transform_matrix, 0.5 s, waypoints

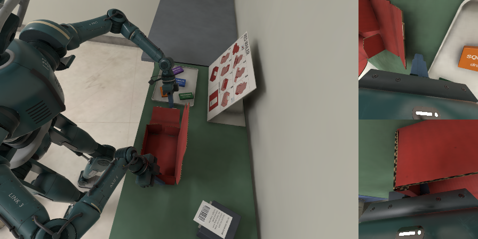R 516 -113 25, 58 0 -81, -2 100 -1, 9. L 509 279 21, 22 -50 -84, 11 87 -49, 0. Base. Camera 549 -448 867, 1 61 -79, 99 10 8
right matrix: -0.811 -0.019 0.585 0.516 -0.023 1.000 0.001 -0.113 -0.585 -0.012 -0.811 0.025; gripper: 0.009
left matrix: -0.970 0.108 0.219 0.509 -0.016 0.867 -0.498 0.279 -0.244 -0.487 -0.839 0.021; gripper: 0.000
base: 0.000 0.000 0.000

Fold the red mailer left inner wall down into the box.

right matrix: -0.806 -0.017 0.592 0.517 -0.025 1.000 -0.005 -0.114 -0.591 -0.019 -0.806 0.020; gripper: 0.008
left matrix: -0.960 0.132 0.245 0.505 -0.008 0.866 -0.501 0.248 -0.278 -0.483 -0.830 0.044
